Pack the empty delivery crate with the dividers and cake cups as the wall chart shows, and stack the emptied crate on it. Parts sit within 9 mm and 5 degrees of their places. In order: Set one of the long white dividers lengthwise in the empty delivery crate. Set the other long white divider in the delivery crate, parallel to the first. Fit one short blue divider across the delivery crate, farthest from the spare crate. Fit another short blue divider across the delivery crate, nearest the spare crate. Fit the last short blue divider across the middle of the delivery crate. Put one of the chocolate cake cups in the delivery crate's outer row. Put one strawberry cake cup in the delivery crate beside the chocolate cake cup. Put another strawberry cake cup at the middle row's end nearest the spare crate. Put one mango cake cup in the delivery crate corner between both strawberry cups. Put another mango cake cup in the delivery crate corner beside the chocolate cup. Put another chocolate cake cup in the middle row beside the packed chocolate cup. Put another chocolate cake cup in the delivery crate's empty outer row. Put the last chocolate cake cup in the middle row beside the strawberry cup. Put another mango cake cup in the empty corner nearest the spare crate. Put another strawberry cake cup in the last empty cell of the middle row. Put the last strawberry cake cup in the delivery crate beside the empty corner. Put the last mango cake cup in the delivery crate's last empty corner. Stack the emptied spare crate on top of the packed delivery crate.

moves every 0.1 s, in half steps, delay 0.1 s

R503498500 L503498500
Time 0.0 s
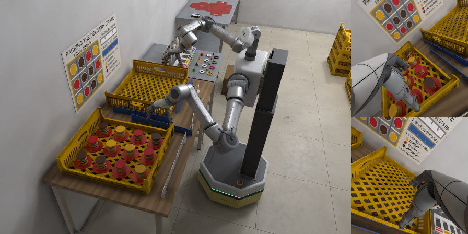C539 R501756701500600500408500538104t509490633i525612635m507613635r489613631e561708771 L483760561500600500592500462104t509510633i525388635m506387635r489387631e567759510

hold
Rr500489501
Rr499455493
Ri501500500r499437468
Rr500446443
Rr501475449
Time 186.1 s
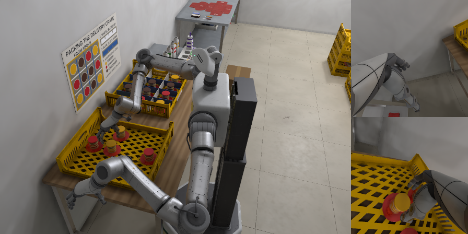C539 R409799555500600500411500454077t511504634i526597636m507598636r489543571e459719647 L415757421500600500600500505104t509510633i525388635m506387635r489387631e518732385

R501546502501500502500t501503500i500496500m500495500e497534487
R501540502t501503500i500496500m500495500
R504528502t501503500i500495500m500495500
R504514502t501504500i500496500m500495500
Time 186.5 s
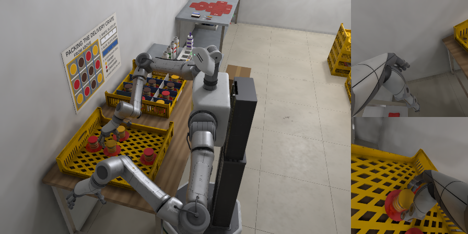C539 R409807555500600501411501454068t511507634i525591636m507591636r489543571e459725645 L415757421500600500600500505104t509510633i525388635m506387635r489387631e518732385

Rt501504500i500495500m500495500
Rt501504500i500495500m500495500
Rt501504500i500495500m500495500
Rt501504500i500495500m500495500
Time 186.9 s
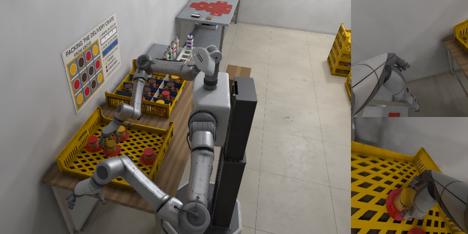C539 R409809555500600501411500454057t512512634i525585636m507585636r489543571e459725645 L415757421500600500600500505104t509510633i525388635m506387635r489387631e518732385

Rt501504500i500495500m500494500
Rt500499500i500495500m500499500
Rt500504500i500499500m500499499
Rt501509499i500498499m500497498r500500498
Rt501515498i499496499m500494498r500500497
Rt501513499r500500497
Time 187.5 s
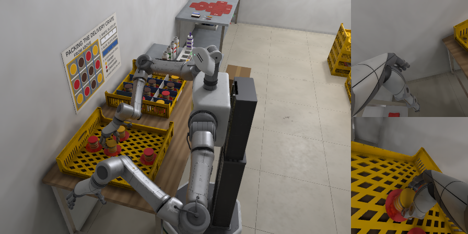C539 R409809555500600501411500454051t513514634i526582635m507582635r489543570e459725645 L415757421500600500600500505104t509510633i525388635m506387635r489387631e518732385

Rt501512499i499493499m500493499r500500497
R501496502t501512499r500500497
R501484502t501512499r500500497
R503466503t501512499r500500497
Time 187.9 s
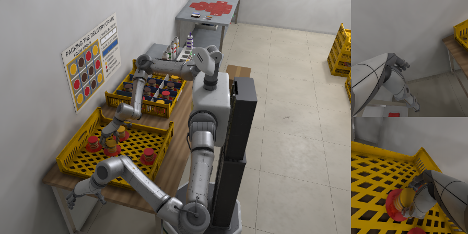C539 R409808555500600501411500454050t513515634i525582635m507581635r489543566e459725646 L415757421500600500600500505104t509510633i525388635m506387635r489387631e518732385

R502442509500502500500t501512499r500501497
R502422520t501512499r500501497e505436517
R502414541500504500500t501513499e515422532
R502418565500508500500t501513499r500501498
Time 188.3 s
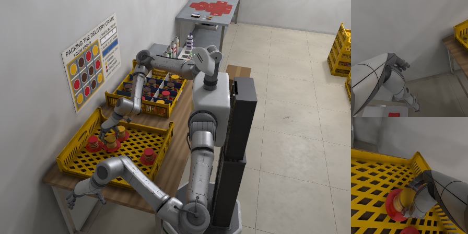C539 R409798557500600500411500455050t513515634i525582635m507581635r489544563e459717648 L415757421500600500600500505104t509510633i525388635m506387635r489387631e518732385

R502436587500514500500t500513499
R502456599500518500500t500513498r500501499
R499470605502520499500t500513498r500502499e553466557
R499480608500520497500t500513498e556470555
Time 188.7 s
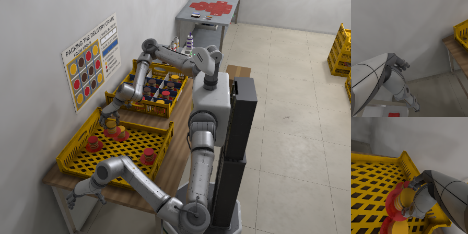C539 R409784573499600500407500463050t513515634i525582635m507581635r489545561e469705660 L415757421500600500600500505104t509510633i525388635m506387635r489387631e518732385

R500484609500522500500t500512499e559478552
R502486608500522500500t500512499e559482549
R502488611500522500500t500512499e558482542
R502488611502522499500t500513499
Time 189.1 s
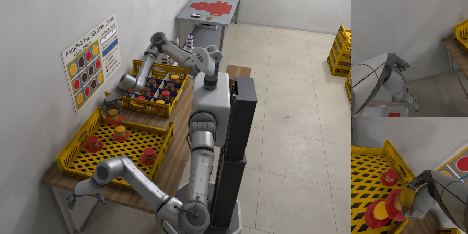C539 R409780596500600500402500478051t513514634i525582635m507581635r489547560e482700672 L415757421500600500600500505104t509510633i525388635m506387635r489387631e518732385

R500488609502522499500t500513499
R499486608500522500500t500513499
R502488608500522500500t500513499
R503486609501522502500t500513498e547486520
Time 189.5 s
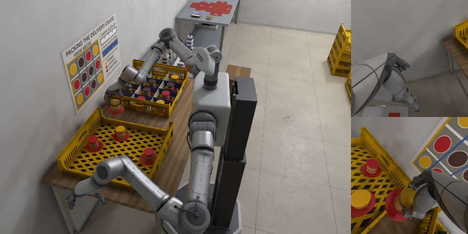C539 R408778620501600499400501495050t513515634i525582635m507581635r489547560e495697680 L415757421500600500600500505104t509510633i525388635m506387635r489387631e518732385

R502486611501522502500t500513498i500494499e544482517
R500486609500522500500t500513498
R500488609502522499500t500513499
R502488608502522499500t500513499
